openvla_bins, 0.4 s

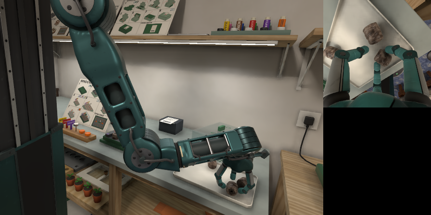R 247 265 641, 2 89 45, -38 42 -82, 47, tips 0 -32 152, 27 16 153, -28 16 152. Base. Camera 421, 7 -97 -24

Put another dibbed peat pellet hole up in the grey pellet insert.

126 127 123 179 136 109 81 128 128 128 128 128 128 128 128 128 128 128 128
